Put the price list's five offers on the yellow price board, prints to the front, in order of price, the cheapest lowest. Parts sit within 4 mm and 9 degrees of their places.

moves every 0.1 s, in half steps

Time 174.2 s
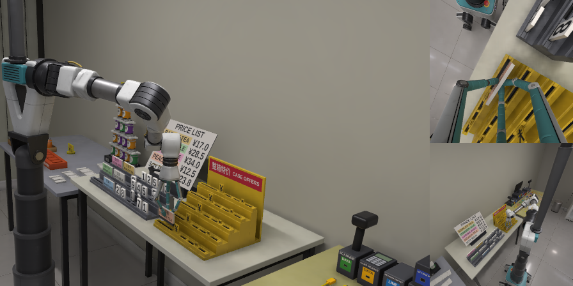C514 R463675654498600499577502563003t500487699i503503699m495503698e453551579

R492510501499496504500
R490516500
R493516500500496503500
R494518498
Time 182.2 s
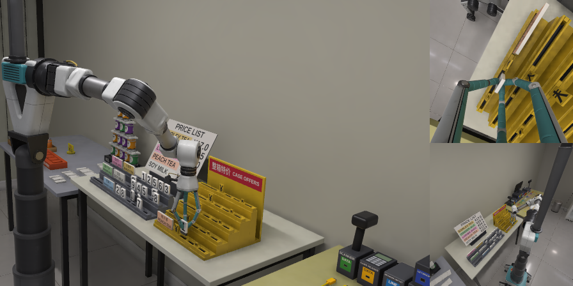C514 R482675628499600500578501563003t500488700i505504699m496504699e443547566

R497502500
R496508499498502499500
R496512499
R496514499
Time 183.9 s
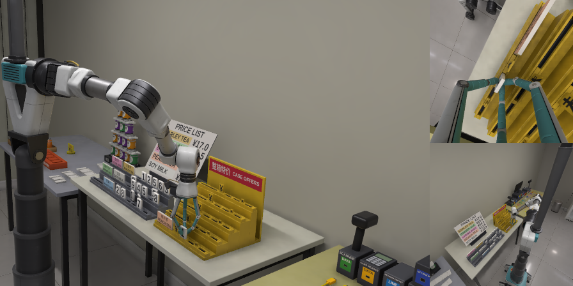C514 R482682628499600499578502562006t500486700i506504699m495504699e446548570

R497494500t500499500i501501500m498501500
R497490500t500498500i502501500m498501500
R497476500t500495500i507504500m493503500
R493460502t500492500i510505500m489505500
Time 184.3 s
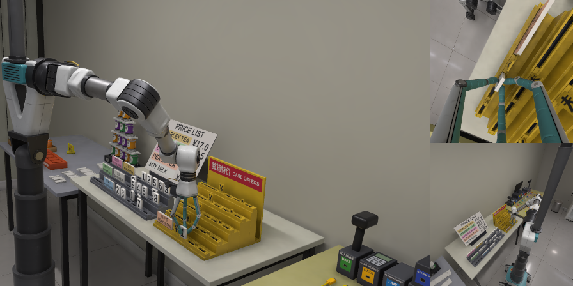C514 R482680628499600499578502562013t500483700i509506699m492506699e446548569

R480448520t500495499
R460442542t500499500
R437450573t500502500
R420464595
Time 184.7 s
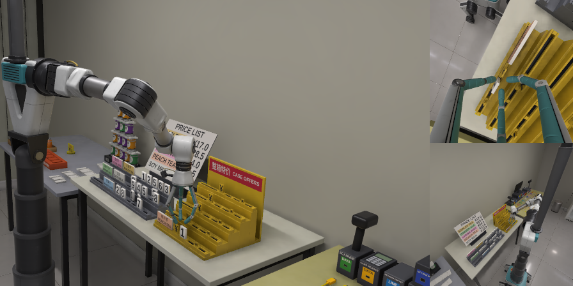C514 R476672635499600499578501562028t500479699i517510699m483510699e444547567

R409478609
R404488616
R401492616
R400492617501500498500
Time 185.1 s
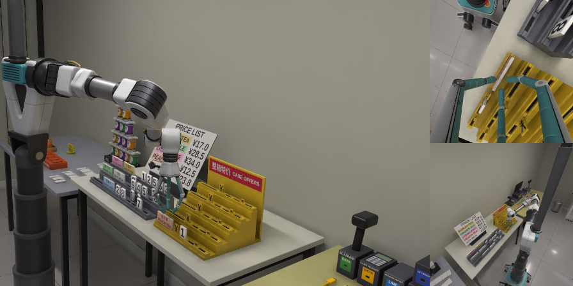C514 R462670653499600498578502562027t500480699i517510699m483510699e450549576

R400492617
R400494617e550516599
R400494618
R400492617502498501500
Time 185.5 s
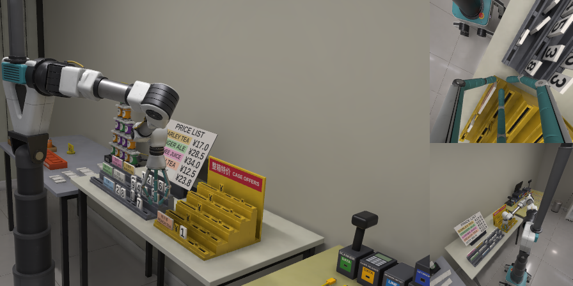C514 R448669670500600499578501562027t500480699i517510699m483510699e459552592

R401492616
R400492615e530520631
R400494615e524520637
R400494617e515524642
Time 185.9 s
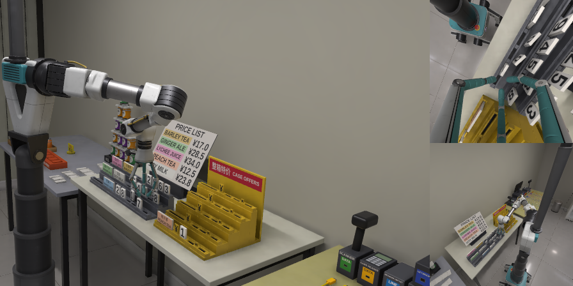C514 R431669691500600499578501563027t500480699i517510699m483510699e465556614

R400494617503500500500e505526642
R399494616e496524643
R400494615e486522643
R400494615e476524643
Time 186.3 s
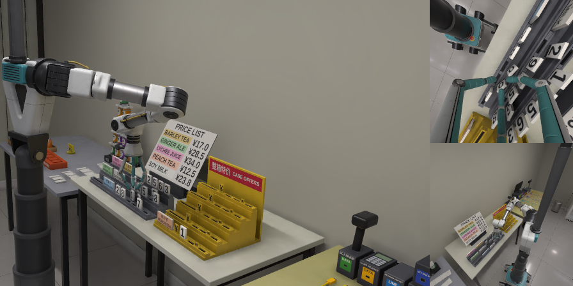C514 R418668707500600500578500563027t500480699i517510699m483510699e465560638

R401494616e469520640
R404498613e461522634
R415508598e457526616
R428518581e460526592
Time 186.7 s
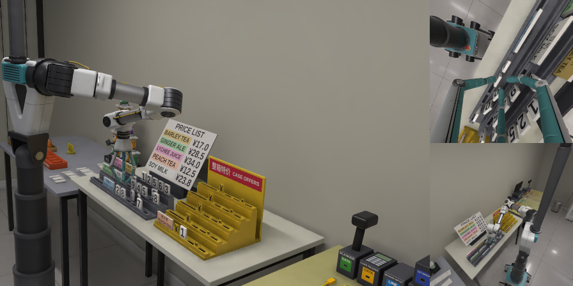C514 R402669727500600499578500563027t500480699i517510699m483510699e459563661

R453526552
R474528528
R488522509
hold
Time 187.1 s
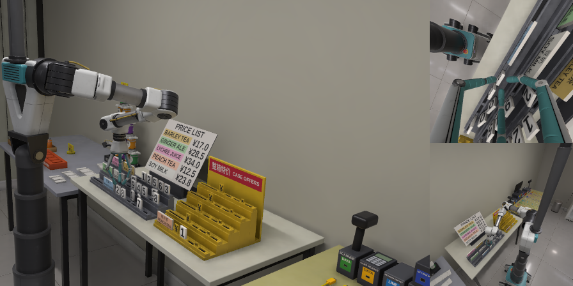C514 R398673732500600500578500563027t500480699i517510699m483510699e455567668

hold
R497500500
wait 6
R497508500
R497518500
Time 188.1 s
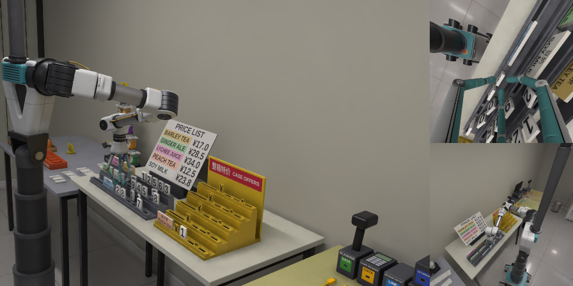C514 R398674732500600500578500563027t500480699i517510699m483510699e455568668

R497532500
R497540500t500503500i499499500m502499500
R497538500t500505500i497498500m504498500
R500528500t500505500
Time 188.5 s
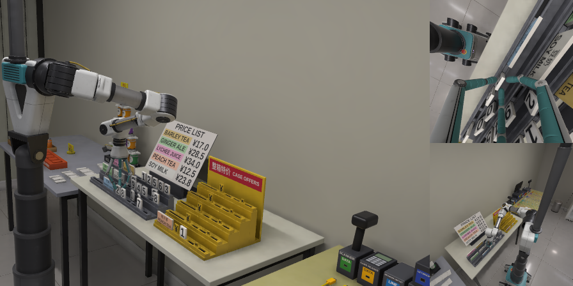C514 R398679732500600500578500563023t500483699i516509699m485509699e453571669

R498516499t500505500i497498500m503498500
Rt500505500i497498500m503498500
Rt500505500i497498500m503498500
Rt500501500i497498500m504498500
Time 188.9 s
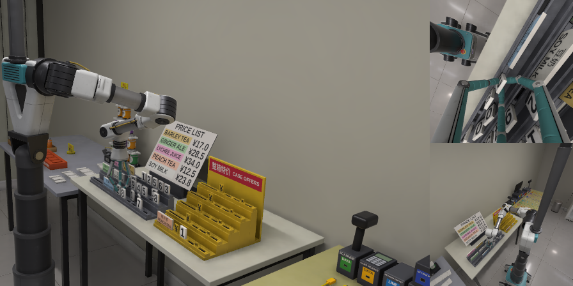C514 R398681732500600500578500563014t500489700i512507699m488507699e453573669

R497496500t500499500i497498500m504497500
R497494500i496498500m504497500
R497480500i501500500m504497500
R498464499t500503499i499499499m501499499
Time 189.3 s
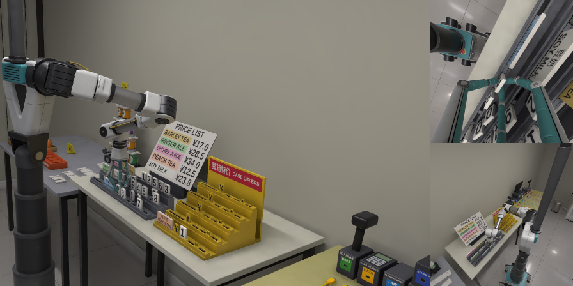C514 R398681732500600500578500563010t500487700i509506699m492506700e453572669

R498438499t500508497i494496497m505496497e514462495
R500418493t500511496i489493496m510493495e518446493
R514402478t500512496i488492496m512491495e529440469
R532398454i490493496m511492495e539436439
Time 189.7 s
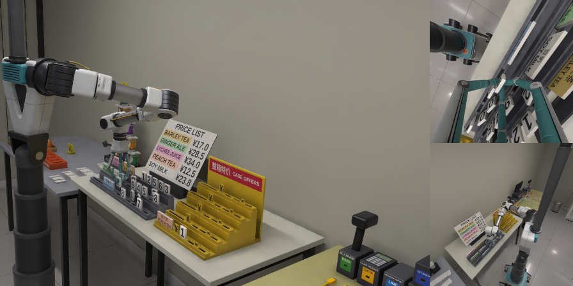C514 R399670731500600500578500563004t500489699i505505698m495505698e456565667

R557416425e547442402
R573442405i492493496
R585468392
R589484387
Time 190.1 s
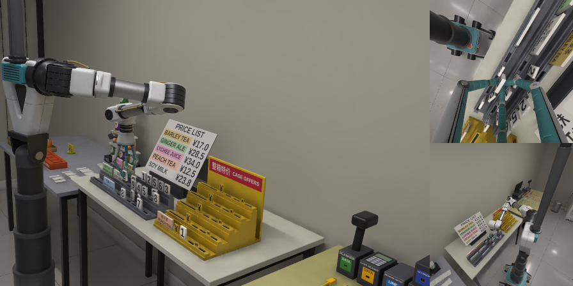C514 R409659718500600501578500563004t500489699i505505698m495505698e463558650

R590492385e521476347
R590494385498500499500i492492496m509491495
R590496385
R590496385
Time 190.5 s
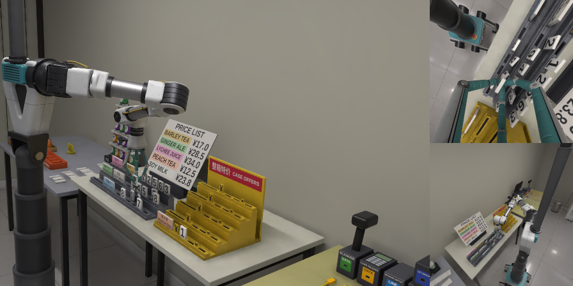C514 R424658700500600500578500563004t500489699i505505698m495505698e466554625

R590496385
R590496385
R590496385
R590496385497500500500
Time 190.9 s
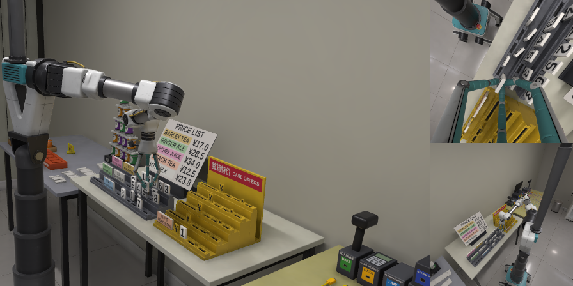C514 R439658682500600500578500563004t500489699i505505698m495505698e462552600

R590496385
R591496384
R591496384i492492496m508491496
R591496384
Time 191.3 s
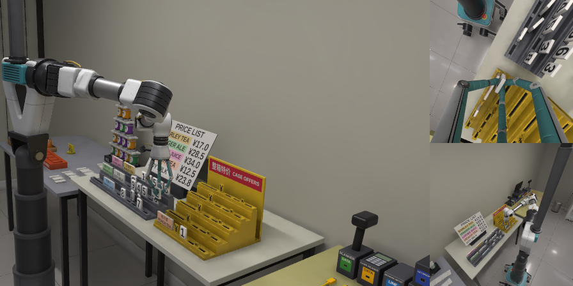C514 R454658664499600499578501563004t500489699i505505698m495505698e453549580

R591496384
R590496385
R591496384498500499500
R591496384
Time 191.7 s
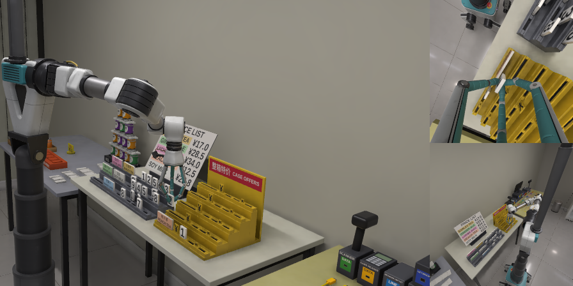C514 R469658646499600499578501563004t500489699i505505698m495505698e444546567

R591500384
R589506387
R583526395
R574548406
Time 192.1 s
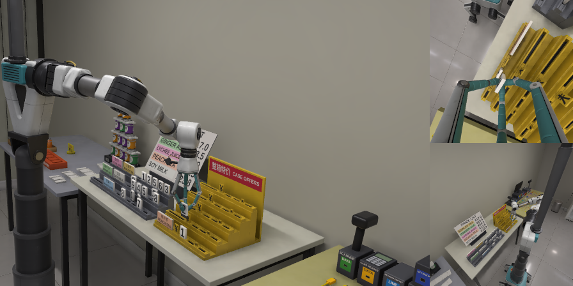C514 R484659628499600499578501563004t500489699i505505698m495505698e438544560

R551568433498500499500
R530578460i493491496m508490496
R511568483
R504552495
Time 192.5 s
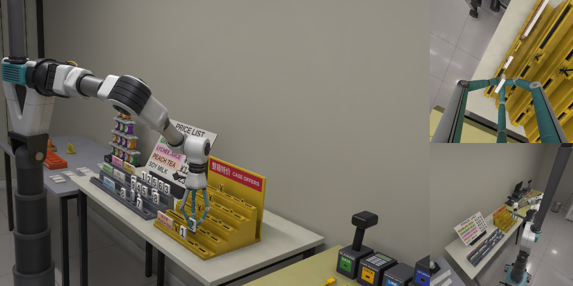C514 R490669619499600499578502563004t500489699i505504698m495504698e441545563

R498530499
hold
hold
hold
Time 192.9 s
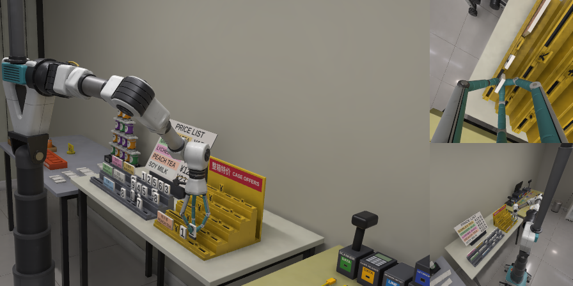C514 R491675619499600499578502563004t500489699i505504698m495504698e442545565

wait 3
Rm507490496
R496496502
hold
hold
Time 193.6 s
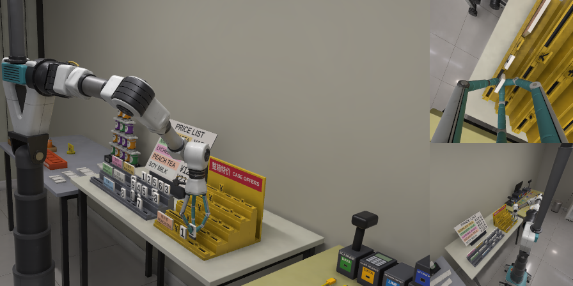C514 R491675619499600499578501563004t500488699i505504698m495504698e442545565

hold
R493504500500500503500
R490512500499500504500
R490516500499500504500
R492518501
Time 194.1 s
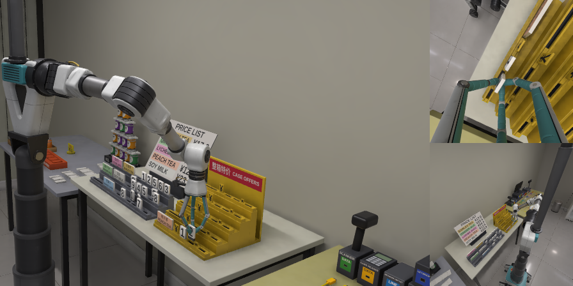C514 R490676619498600498578503563004t500488699i505504698m495504698e443546566

R493518500500500503500
R496518499
R496516499
R497516500
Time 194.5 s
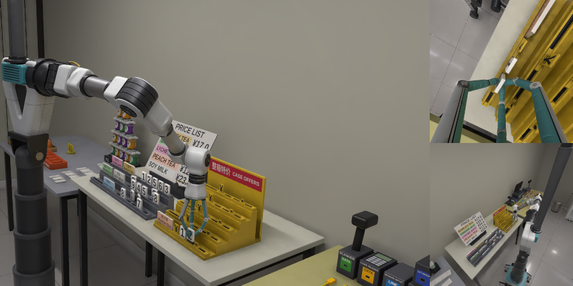C514 R490680619496600499577504563004t500488699i505504698m495504698e445547568

R496514502
R497512500i491494496m510493495
hold
hold
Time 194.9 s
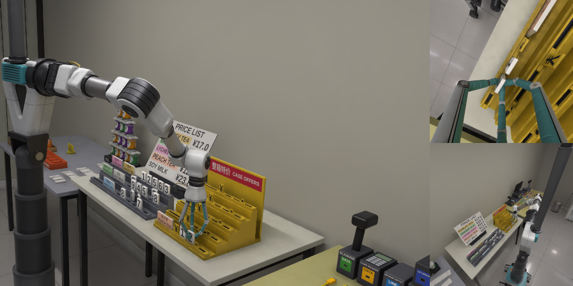C514 R490682619496600499577504563004t500489699i505505698m496505698e446547569

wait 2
Rt500506498i497496498m504495498
R494498501t500497499i506501500m494501500
Rt500492500i512505501m488505501
R494496501t500491501i513505503m487505502
